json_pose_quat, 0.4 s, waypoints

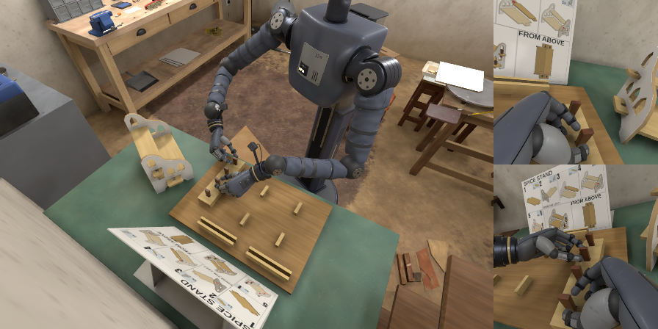R 465 -1 889, -33 75 -57, 92 40 0, 11, tips 15 28 124, 15 65 125, 6 44 74, -9 40 66, -22 39 59. L 563 72 888, 34 -75 -57, -91 -41 0, 11, tips 15 -29 124, 15 -65 125, 7 -44 74, -10 -40 66, -21 -39 59. Base. Camera 773 584 1653, -34 -53 -77, -83 55 -1
{"right": {"position": [0.465, -0.001, 0.889], "rotation": [0.386, -0.485, -0.742, -0.254], "gripper": 0.011, "thumb": [0.015, 0.028, 0.124], "index": [0.015, 0.065, 0.125], "middle": [0.006, 0.044, 0.074], "ring": [-0.009, 0.040, 0.066], "little": [-0.022, 0.039, 0.059]}, "left": {"position": [0.563, 0.072, 0.888], "rotation": [0.249, 0.745, -0.481, 0.390], "gripper": 0.011, "thumb": [0.015, -0.029, 0.124], "index": [0.015, -0.065, 0.125], "middle": [0.007, -0.044, 0.074], "ring": [-0.010, -0.040, 0.066], "little": [-0.021, -0.039, 0.059]}, "base": [0.000, 0.000, 0.000]}

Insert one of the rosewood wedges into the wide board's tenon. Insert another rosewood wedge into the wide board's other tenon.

{"right": {"position": [0.463, 0.003, 0.885], "rotation": [0.385, -0.486, -0.742, -0.254], "gripper": 0.010, "thumb": [0.015, 0.031, 0.124], "index": [0.015, 0.063, 0.125], "middle": [0.006, 0.043, 0.074], "little": [-0.022, 0.039, 0.060]}, "left": {"position": [0.565, 0.068, 0.884], "gripper": 0.009, "thumb": [0.015, -0.031, 0.124], "index": [0.015, -0.063, 0.125], "middle": [0.006, -0.044, 0.074]}}
